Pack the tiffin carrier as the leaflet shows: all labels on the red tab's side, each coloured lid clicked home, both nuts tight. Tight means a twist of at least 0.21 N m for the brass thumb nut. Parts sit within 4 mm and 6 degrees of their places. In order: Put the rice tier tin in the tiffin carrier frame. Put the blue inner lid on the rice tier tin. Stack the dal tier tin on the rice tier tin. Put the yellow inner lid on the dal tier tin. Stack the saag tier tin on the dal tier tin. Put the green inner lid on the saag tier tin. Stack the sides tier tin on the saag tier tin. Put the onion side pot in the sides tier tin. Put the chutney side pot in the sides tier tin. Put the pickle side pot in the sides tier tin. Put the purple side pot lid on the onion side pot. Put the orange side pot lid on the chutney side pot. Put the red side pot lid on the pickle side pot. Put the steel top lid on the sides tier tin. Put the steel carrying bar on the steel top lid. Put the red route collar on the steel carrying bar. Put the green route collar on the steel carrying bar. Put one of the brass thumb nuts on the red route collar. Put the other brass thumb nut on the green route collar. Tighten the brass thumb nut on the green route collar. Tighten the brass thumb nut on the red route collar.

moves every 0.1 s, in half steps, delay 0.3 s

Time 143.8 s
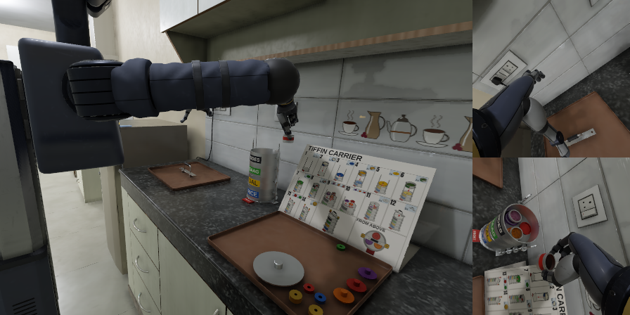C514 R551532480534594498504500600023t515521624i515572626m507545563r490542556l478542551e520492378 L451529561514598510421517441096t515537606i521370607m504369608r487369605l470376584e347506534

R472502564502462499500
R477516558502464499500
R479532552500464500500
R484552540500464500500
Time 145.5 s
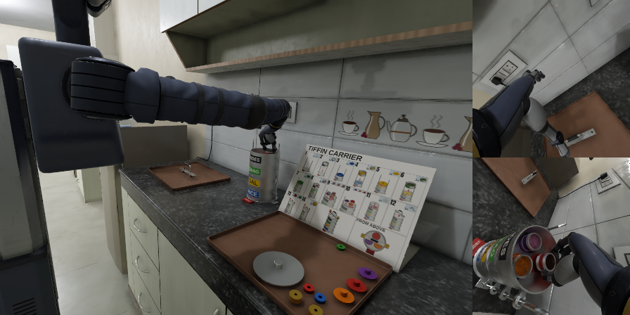C514 R540555508529594518447500585023t515521624i515572626m507545563r490542556l478542551e509509409 L451529561514598510421517441096t515537606i521370607m504369608r487369605l470376584e347506534

R503510497
R503514497
R500516500
R500514500
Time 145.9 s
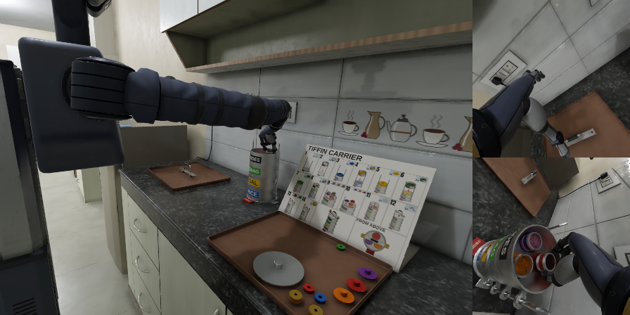C514 R540556508529594518447500585023t515521624i515572626m507545563r490542556l478542551e509509409 L451529561514598510421517441096t515537606i521370607m504369608r487369605l470376584e347506534

R500512500
R500508500
hold
hold
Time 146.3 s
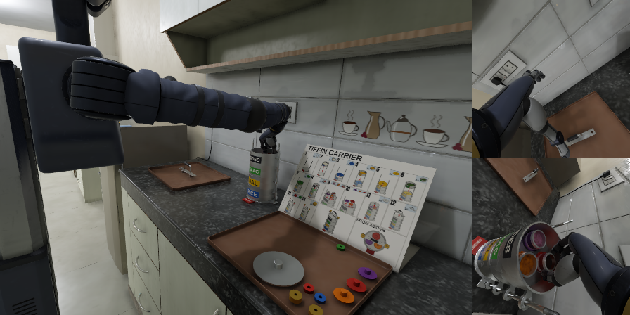C514 R541559507529594518447500585023t515521624i515572626m507545563r490542556l478542551e508511409 L451529561514598510421517441096t515537606i521370607m504369608r487369605l470376584e347506534

hold
R500500500t500504499i500495499
Rt501500500i501500500
R499498498t500499500i500502500
R499494498t500498500i500503500
R500480500t500496500i500504500
R500460500t500496500i500505500m500499503r500499502l500499501
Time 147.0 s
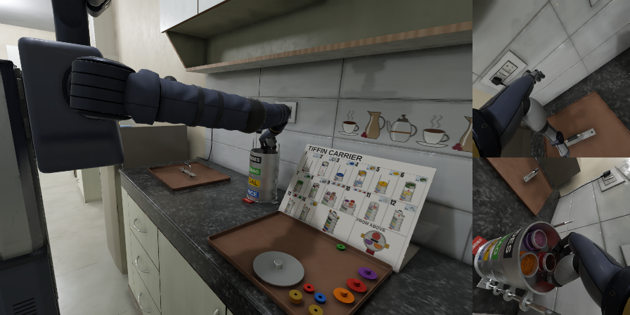C514 R540559508529594519447500585024t515520624i515573626m507545563r490542556l478542551e508511409 L451529561514598510421517441096t515537606i521370607m504369608r487369605l470376584e347506534

R499432498i500503500m500500506r501497503l500500503
R505410495501504502500t500499500m500500506r500499506l500499504
R515410479501514504500m500500506r500500504e515450479 Le498500501
R528426461500522506500m500499505r500500503l501497504e524458458
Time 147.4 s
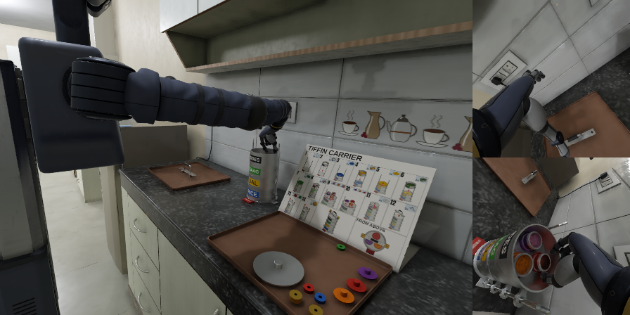C514 R540553507529594519447500585030t515516624i515578626m507544565r490541557l478541552e509509409 L451529561514598510421517441096t515537606i521370607m504369608r487369605l470376584e347506534

R546454435500528508500m500499504r500500502l501498503e531476433
R558482417501532510500r500500502l501499503e535494419
R563506407501532510500r500500502e533504412
R561520406501530510500r500500502e527508411
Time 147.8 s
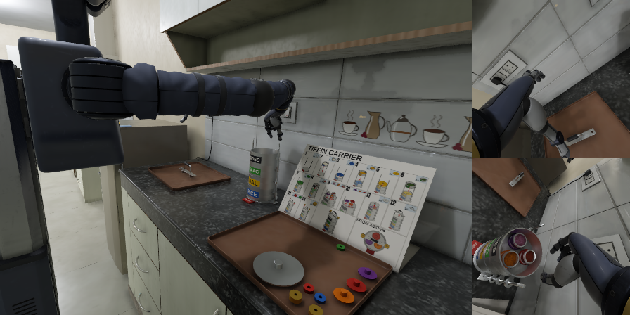C514 R544536502528595516457498590031t515515624i515578626m507544572r490540562l478539557e512500404 L451529561514598510421517441096t515537606i521370607m504369608r487369605l470376584e347506534

R556530405500528508500r500500502l500500501
R551534407500526508500
R548542405500526506500
R548546405500526506500
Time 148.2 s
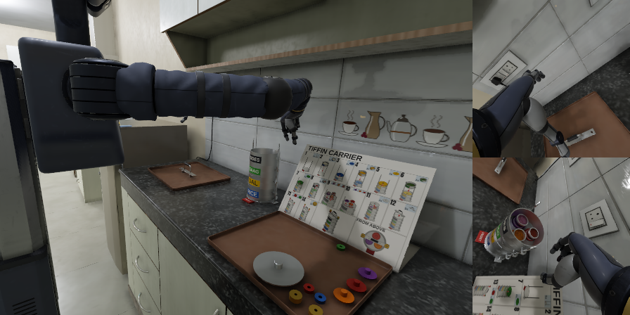C514 R557538482525596510479495598031t515515624i515578626m507543574r490540565l479539559e519500386 L451529561514598510421517441096t515537606i521370607m504369608r487369605l470376584e347506534

R544548406500524508500e500514425
R542548407502524508500
R538550406500524506500
R536552405500524506500
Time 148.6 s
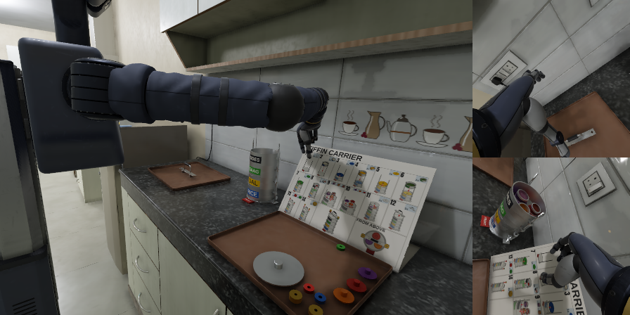C514 R567547461521598506498494600031t515515624i515578626m507543574r490540566l478539560e521504368 L451529561514598510421517441096t515537606i521370607m504369608r487369605l470376584e347506534

R534552405500524506500
R534554405502524506500
R530556406502524508500e484508442
R527556405500524508500e483510449
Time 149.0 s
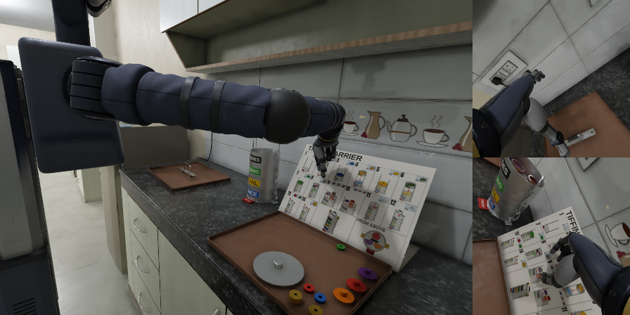C514 R575558441517598503516494598031t515515624i515578626m507543574r490540566l478539560e520508353 L451529561514598510421517441096t515537606i521370607m504369608r487369605l470376584e347506534

R525556404500524506500e482510449
R521558405500524506500
R521558405500524506500
R519558405500524508500
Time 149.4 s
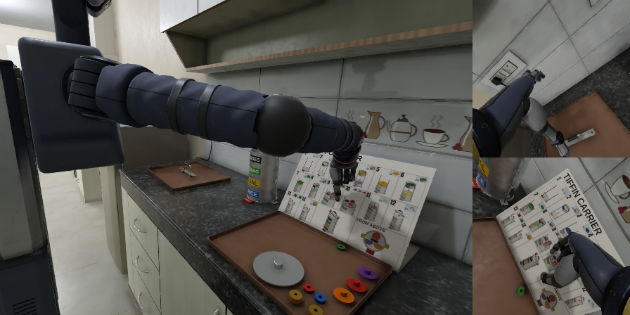C514 R581570421512599501534494594031t515515624i515578626m507543574r490540566l478539560e516511341 L451529561514598510421517441096t515537606i521370607m504369608r487369605l470376584e347506534

R517560404500526508500
R515560404500528506500
R512556409500528506500
R509550421502528508500
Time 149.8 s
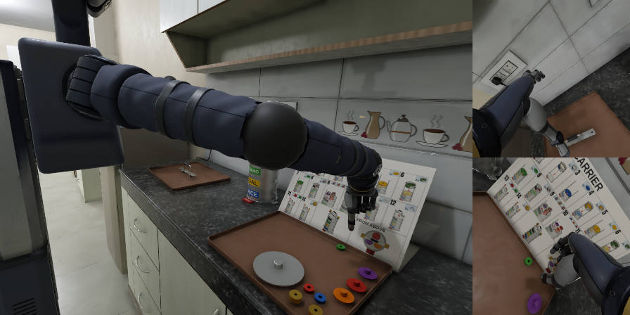C514 R585582400507600500550497586031t515515624i515578626m507543574r490540566l478539560e512513332 L451529561514598510421517441096t515537606i521370607m504369608r487369605l470376584e347506534

R506534446502522506500
R504516476499514504500
R500506494
R499502498500504500500
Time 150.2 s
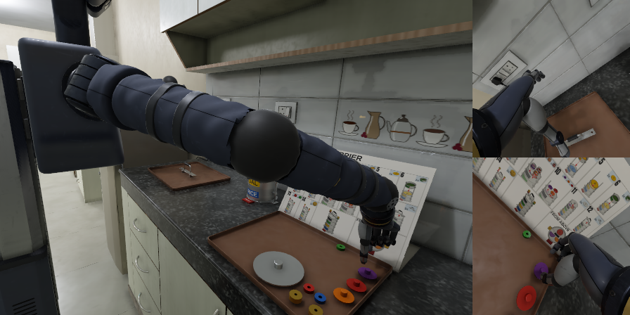C514 R587594382501600500567499574031t515515624i515578626m507543574r490540566l478539560e509516326 L451529561514598510421517441096t515537606i521370607m504369608r487369605l470376584e347506534

hold
R500500500500500500500
R500500500
hold
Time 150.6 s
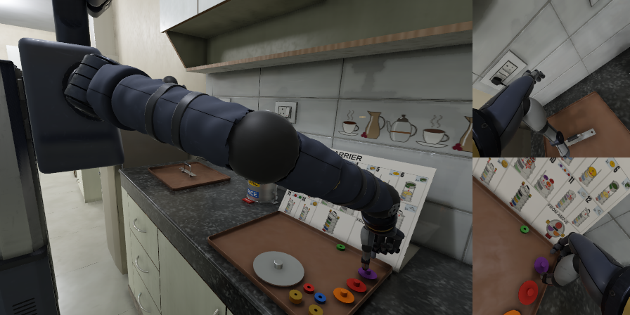C514 R588595380500600500571500570031t515515624i515578626m507543574r490540566l478539560e508516326 L451529561514598510421517441096t515537606i521370607m504369608r487369605l470376584e347506534

hold
Rt500508500i500491500
Rt500512500i500487500
Rt500505500i500494500
Rt501505499i501495499m500500499r500500499l501500499
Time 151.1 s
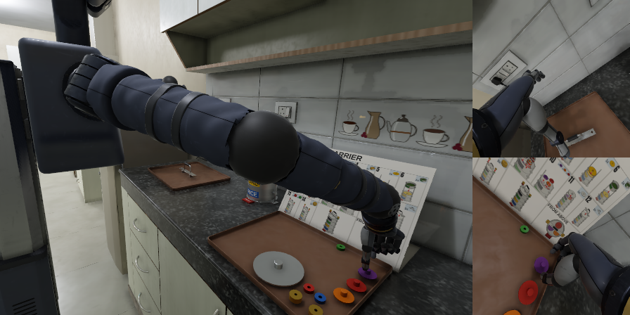C514 R588595380500600500571500571030t515515624i515578626m507543574r490540566l478539560e508516326 L451529561514598510421517441096t515537606i521370607m504369608r487369605l470376584e347506534

Rt500501500i500497500m500500501r500500501l501500500
Rt500503500
Rt500503500r500500501
Ri500496499m500501500r500500499
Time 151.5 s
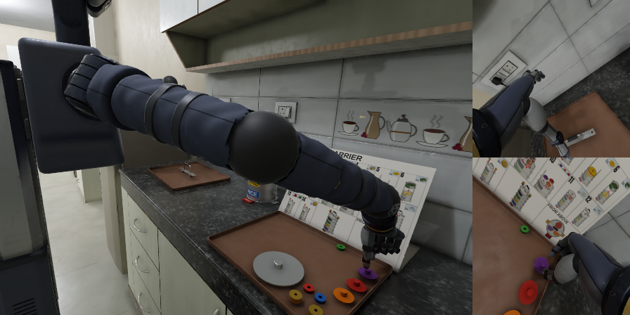C514 R588595380500600500571500571016t515525624i515568625m507543573r490540565l479539559e508516326 L451529561514598510421517441096t515537606i521370607m504369608r487369605l470376584e347506534

Rt500501500i500500499r500500499
Ri500501500
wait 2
R500506500
R501520498
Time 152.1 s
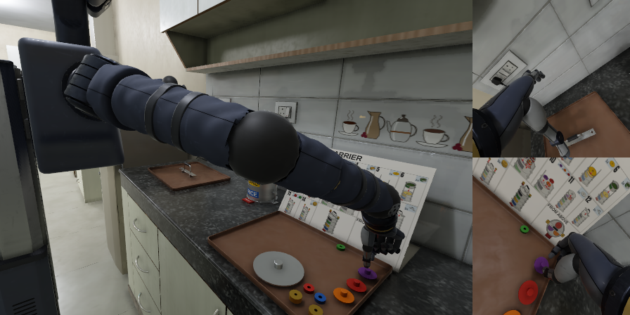C514 R588595380500600500571500571012t515527624i515565625m507544574r490540566l479539560e508516326 L451529561514598510421517441096t515537606i521370607m504369608r487369605l470376584e347506534

R501528498
R500528500e506506513
R500518500e505502509
R500508500
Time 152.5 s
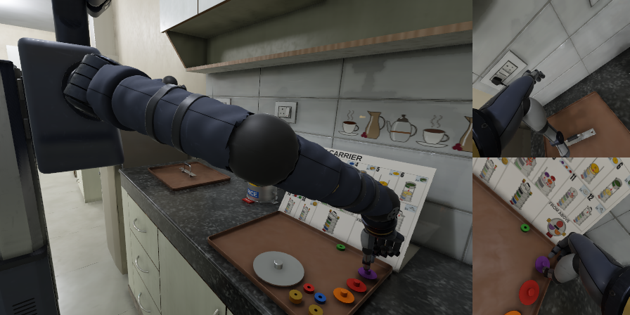C514 R588598380500600500571500571013t515527624i515566625m507544574r490540566l479539560e509517326 L451529561514598510421517441096t515537606i521370607m504369608r487369605l470376584e347506534

R498504501
hold
R500500500
hold
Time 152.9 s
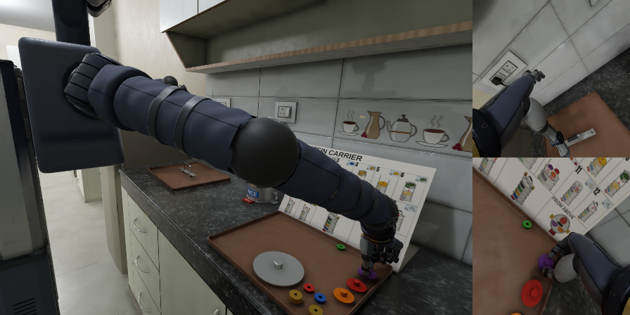C514 R588601380500600500571500571013t515527624i515566625m507544574r490540566l479539560e509519328 L451529561514598510421517441096t515537606i521370607m504369608r487369605l470376584e347506534

hold
R500500500t500504500i501495500
R500502500
Rt500504500i501494500
Rt500504500i500495500
Ri500495500
Rt499504500i500494500
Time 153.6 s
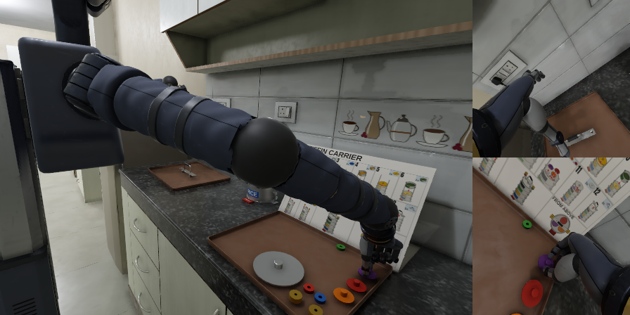C514 R588602380500600500571500571008t515530624i516562626m507544574r490540566l479539560e509519328 L451529561514598510421517441096t515537606i521370607m504369608r487369605l470376584e347506534

Rt500502500i501496499
Rt501508497i502491496m500500498r500500499l500500499
Rt502515495i503485494m500500497r500500497l500500497
Rt502518494i503484493m500500497
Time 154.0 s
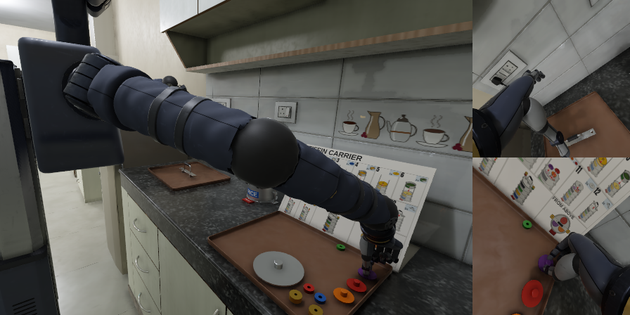C514 R588602380500600500571500571004t515533625i516558626m507544574r490540566l479539560e509519328 L451529561514598510421517441096t515537606i521370607m504369608r487369605l470376584e347506534

Rm500500497r500500497l501500497
Ri502484493m500500497r500500497l501501497
R500496500m500500497
R500484500i501484494m500500497r500500497l500500498
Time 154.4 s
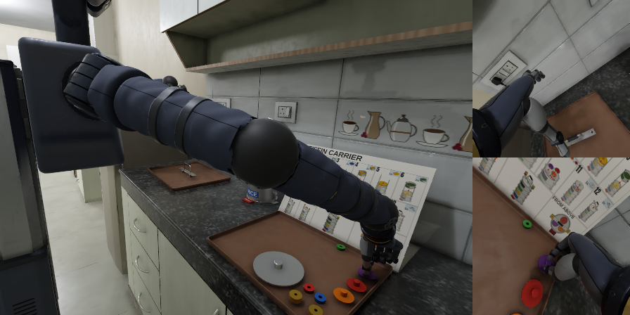C514 R588602380500600500571500571002t515534624i517557625m507544571r490540563l479539557e509519328 L451529561514598510421517441096t515537606i521370607m504369608r487369605l470376584e347506534

R501466502t503517494m500500497l500500498
R494448508500498500500m500500497r500501497l500500498
R482434518500496500500
R465432539500494500500m500500497l500501499
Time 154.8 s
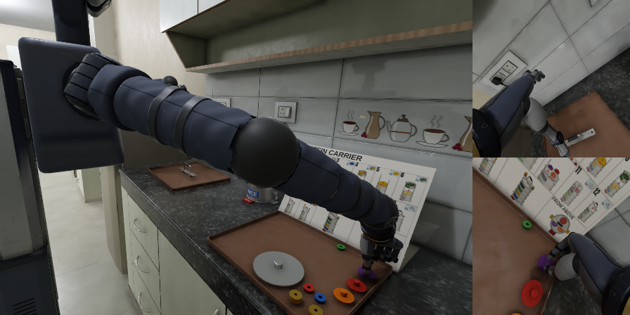C514 R588601380500600500571500571002t515534624i517556625m507544568r490540560l479540554e509518328 L451529561514598510421517441096t515537606i521370607m504369608r487369605l470376584e347506534

R450438558500492500500
R442444568500492500500m500501498r499501499l500501499
R440446573501492502500
R441448577501492502500
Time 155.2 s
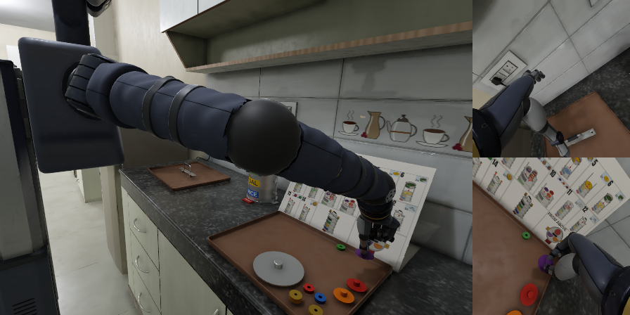C514 R584588384501600500569500573001t515534624i516557626m507544564r490541557l479540552e508512323 L451529561514598510421517441096t515537606i521370607m504369608r487369605l470376584e347506534

R442452581500492500500t503516495r500502499l500501499
R442454581500492500500e514488519
R444454582500492500500
R447456584500494500500
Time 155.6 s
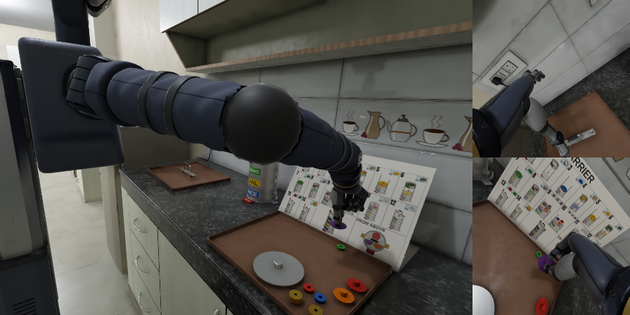C514 R572576400500600500564500576002t515534624i516557626m507545563r490541557l478541551e507509321 L451529561514598510421517441096t515537606i521370607m504369608r487369605l470376584e347506534

R447458586501494502500
R450458587499492502500
R450458589498492501500
R453460590500492500500e526488561
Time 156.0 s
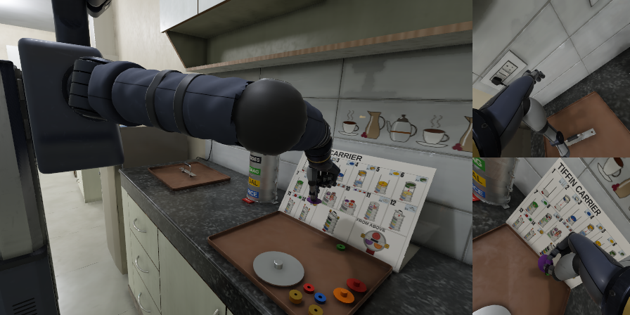C514 R560567417501600500560499580002t516534624i516557626m507545563r490543556l478542550e511507327 L451529561514598510421517441096t515537606i521370607m504369608r487369605l470376584e347506534

R453462590500494500500
R455462592500494500500
R458462593500492500500
R460464594502492499500
